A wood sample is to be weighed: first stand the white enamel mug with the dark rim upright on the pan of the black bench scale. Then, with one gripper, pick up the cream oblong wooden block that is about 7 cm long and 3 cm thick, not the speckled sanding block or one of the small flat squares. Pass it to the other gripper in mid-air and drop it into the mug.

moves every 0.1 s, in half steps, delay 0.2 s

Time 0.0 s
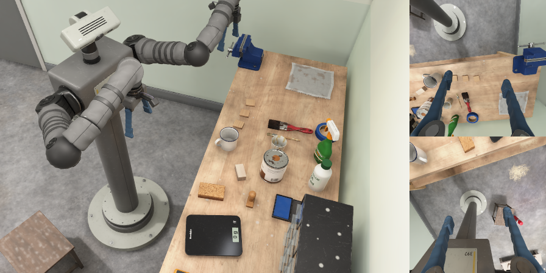C550 R445756483500600500459500409124e402714416 L536752611500600500554500584124e500717542

hold
L498498502502500502500
L491496505505500505500
L480492511512500514500
L469488518519500521500
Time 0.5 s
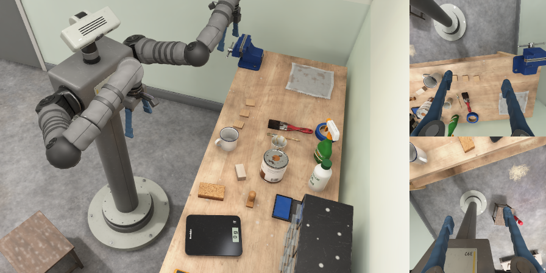C550 R445756483500600500459500409124e402714416 L536752611500600500554500584124e500717542

L458480524526498530500
L452474525531496533500
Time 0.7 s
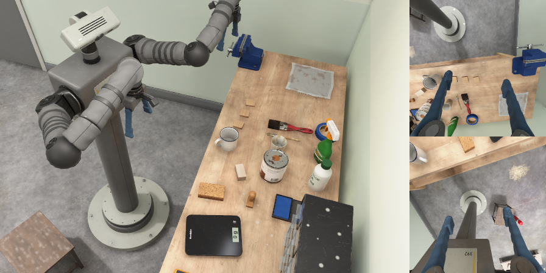C550 R445756483500600500459500409124e402714416 L535752612498600502554499584124e500717541

L448466524535496538500
L448462522537496538500
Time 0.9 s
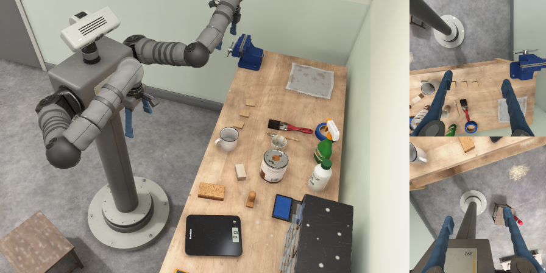C550 R445756483500600500459500409124e402714416 L532751613490599508554498584124e499718541

L449458519537496538500
L449456515537496538500
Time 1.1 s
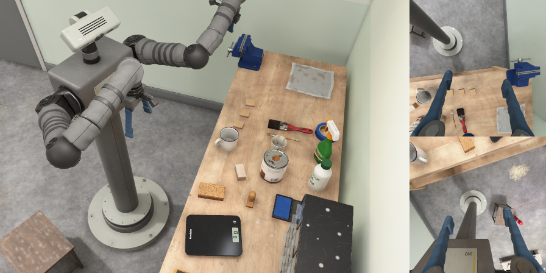C550 R445756483500600500459500409124e402714416 L528748615481597517554496584124e499719540

L450452509537496538500
L451450503539496538500
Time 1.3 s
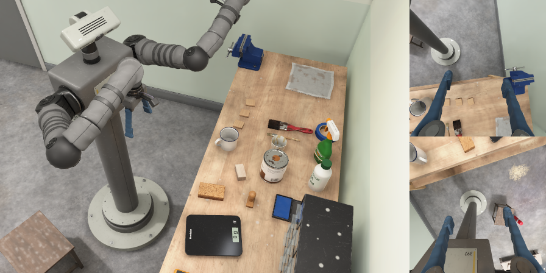C550 R445756483500600500459500409124e402714416 L523745617471592526553493584124e499721538

L454448495537496538500
L455448491537494538500
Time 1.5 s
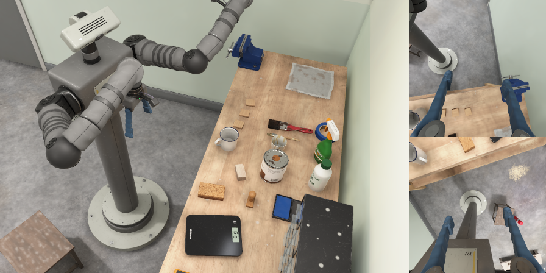C550 R445756483500600500459500409124e402714416 L519741618462585535553490584124e498723536

L456448483536494540500
L455448477536494540500
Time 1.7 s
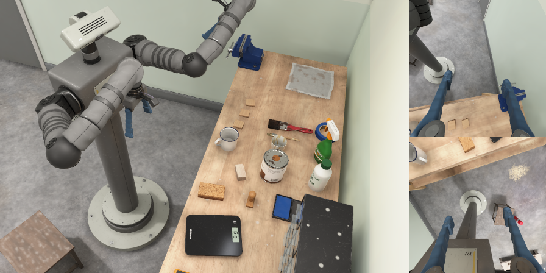C550 R445756483500600500459500409124e402714416 L516737618453577543554487583124e497726534

L454448469534492540500
L455448463534492540500e478540468
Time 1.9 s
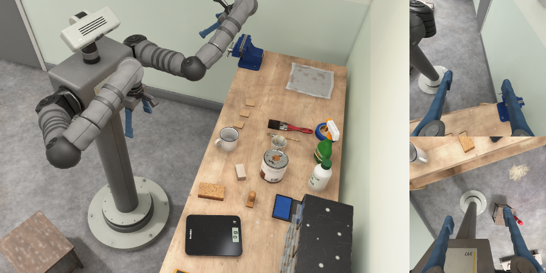C550 R445756483500600500459500409124e402714416 L512733617445567549554484583124e497728532

L454450457532488541500
L453450448530486541500e484558473
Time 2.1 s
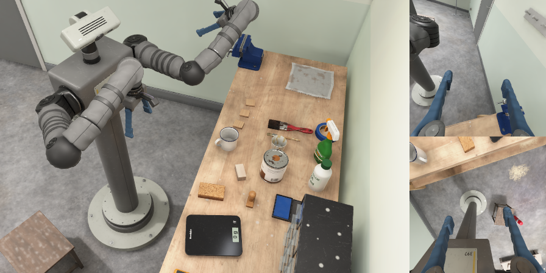C550 R445756483500600500459500409124e402714416 L509729615437556554555482582124e495732530

L453454438528482541500e493580481
L452456430528478541500e500600490
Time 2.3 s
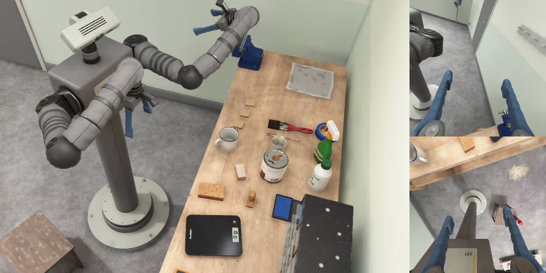C550 R445756483500600500459500409124e402714416 L505725612431544557555480581124e493735527

L451462420526474540500e503608496
L451468410523470538500e503612505
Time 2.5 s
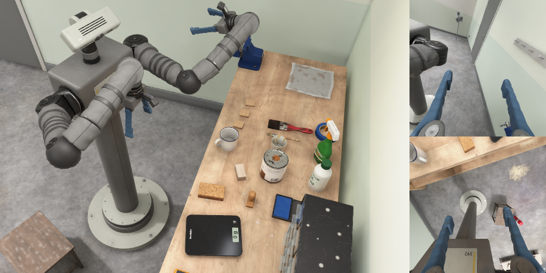C550 R445756483500600500459500409124e402714416 L501721607424531557553480582124e492740525

L450478401519464533500e506614513
L451488394518458527500e510616526
